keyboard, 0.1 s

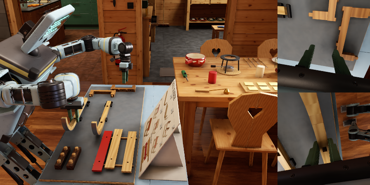R -344 724 1234, 1 100 0, -100 1 5, 22. L -96 670 1623, -4 99 -15, 21 16 96, 44. Base. Camera 777, -1 42 91, 100 1 0

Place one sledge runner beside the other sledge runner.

R> x22 L> d6 f8 w14 i2 q2
